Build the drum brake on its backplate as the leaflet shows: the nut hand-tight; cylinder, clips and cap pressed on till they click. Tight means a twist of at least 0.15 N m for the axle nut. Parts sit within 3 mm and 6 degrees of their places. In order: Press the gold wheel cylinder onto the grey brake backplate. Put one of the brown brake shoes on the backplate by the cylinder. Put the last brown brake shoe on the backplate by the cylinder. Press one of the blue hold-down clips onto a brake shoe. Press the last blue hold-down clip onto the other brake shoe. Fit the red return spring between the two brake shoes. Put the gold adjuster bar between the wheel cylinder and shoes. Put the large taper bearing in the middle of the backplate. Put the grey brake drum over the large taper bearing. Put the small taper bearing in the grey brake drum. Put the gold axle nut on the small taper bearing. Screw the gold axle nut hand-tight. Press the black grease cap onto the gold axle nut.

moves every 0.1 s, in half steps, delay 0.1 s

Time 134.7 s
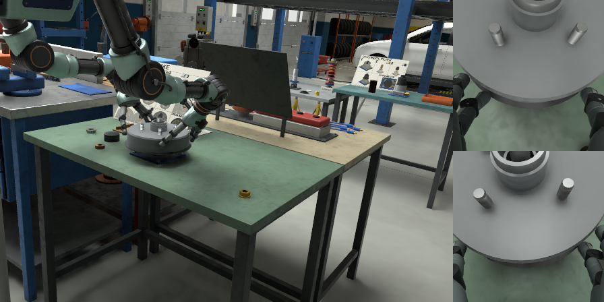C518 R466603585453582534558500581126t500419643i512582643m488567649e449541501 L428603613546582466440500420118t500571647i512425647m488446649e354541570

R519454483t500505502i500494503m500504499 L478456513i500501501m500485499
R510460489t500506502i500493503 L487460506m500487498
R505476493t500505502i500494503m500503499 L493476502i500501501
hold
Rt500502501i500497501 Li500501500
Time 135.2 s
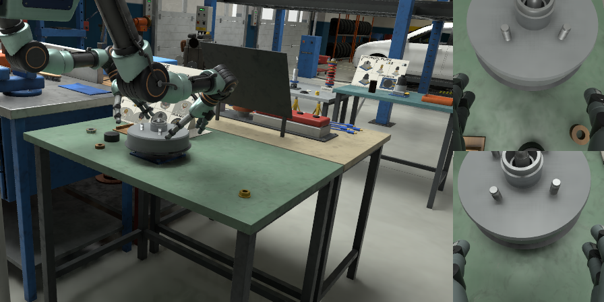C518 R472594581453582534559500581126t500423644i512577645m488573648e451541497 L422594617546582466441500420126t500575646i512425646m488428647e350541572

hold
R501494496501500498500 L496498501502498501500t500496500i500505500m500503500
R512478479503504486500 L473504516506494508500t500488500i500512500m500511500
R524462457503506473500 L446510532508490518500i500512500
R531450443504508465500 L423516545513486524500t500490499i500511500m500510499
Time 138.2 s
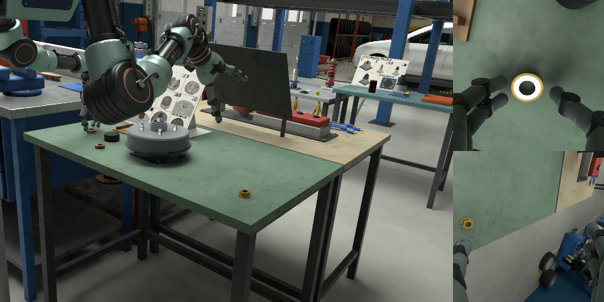C518 R504554535554571546537431562126t500425645i512574646m488574647e452538436 L373615649500600500471500404048t500533646i512468646m488469647e337539581

hold
hold
L498498499
Lt500496500i500504500m500504500
Lt500495500m500505500
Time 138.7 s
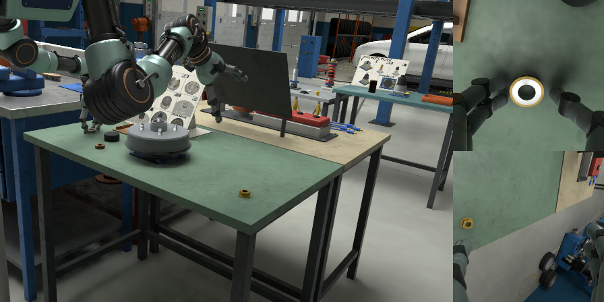C518 R504554535554571546537431562126t500425645i512574646m488574647e452538436 L373618649500600500471500404048t500533646i512468646m488469647e338539581

Lt500495500i500504500m500505500
Lt500495500i500504500m500505500
L499498497t500495500i500504500m500505500
Lt500495500i500504500m500505500
Lt500499500i500504501m500502500
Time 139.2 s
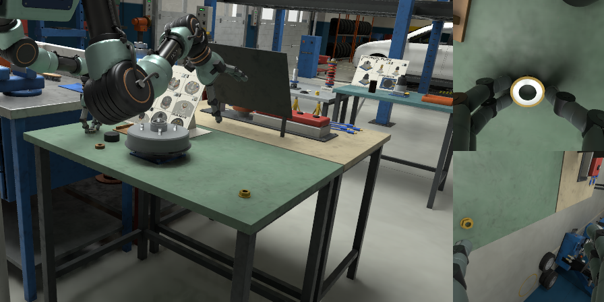C518 R504554536554571546537431562126t500425645i512574646m488574647e452538436 L373618649500600500471500404035t500527646i512473646m488475647e338538581

Lt500499500i500500501m500501500
Lt500493498i500504499m500505499
Lt500486495i500508497m500510497
Lt500482494i500512496m500514496
hold
Li500512497m500514496
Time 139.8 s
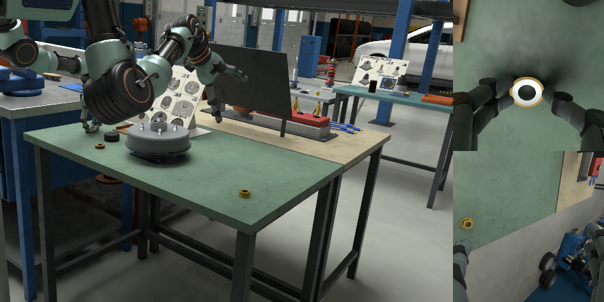C518 R504554536554571546537431562126t500425645i512574646m488574647e452538436 L373618649500600500471500404031t500524645i512476646m488476647e338538581

hold
hold
R499484497 L495470502
R499472497 L489442507
R497478497 L472426520
R499490497 L453420532
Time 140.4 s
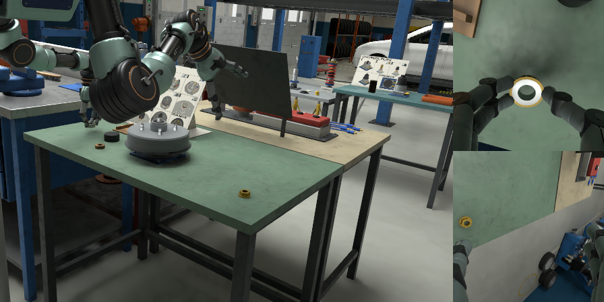C518 R504550536554571546537431562126t500425645i512574646m488574647e454537436 L372610651500600500471500404030t500524645i512476646m488476647e335539581

L441420540
L438426544
L438428544
L446434538
L458444529
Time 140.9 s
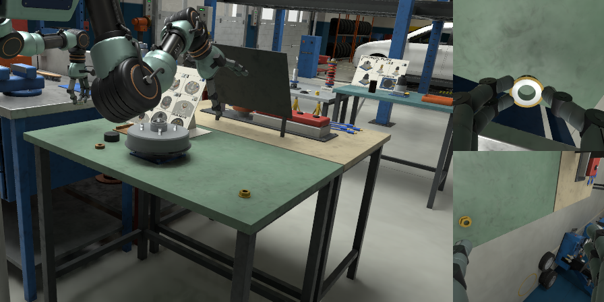C518 R504550536554571546537431562126t500425645i512574646m488574647e455537436 L356591662500600500471500404030t500524645i512476646m488476647e323533589

L467460520
L481476510
hold
hold
hold
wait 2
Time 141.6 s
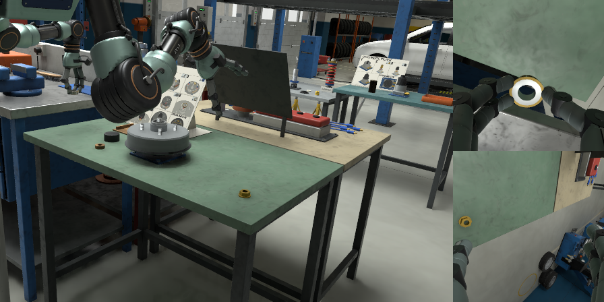C518 R504550536554571546537431562126t500425645i512574646m488574647e455537436 L351584666500600500471500404030t500524645i512476646m488476647e319529593

L499498496
hold
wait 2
B500497497
B499489489
B498478477
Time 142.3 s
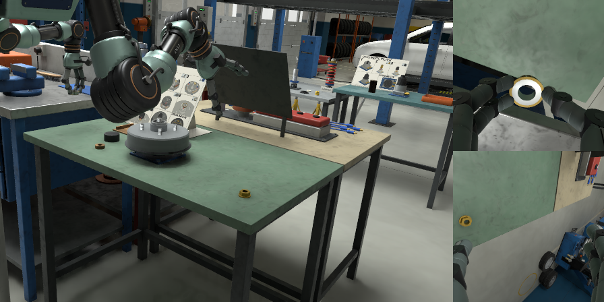C518 R505550535554571546537431562126t500425645i512574646m488574647e455537436 L352585665500600500471500404030t500524645i512476646m488476647e319529593

B496466465
B495454454
B494445445
B493439438
B492436434
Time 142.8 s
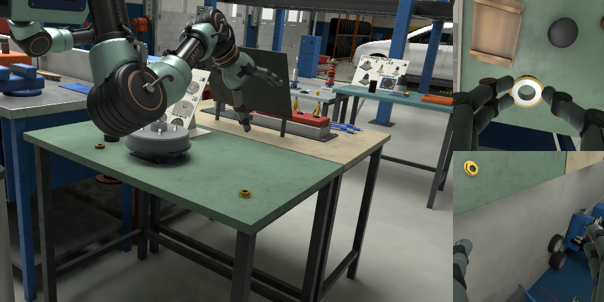C518 R526550497560571536547431556126t500425645i512574646m488574647e462536410 L396584650500600500456500410030t500524645i512476646m488476647e347529585

B491435433
B491435433
B492439436
B493443440
B494450449
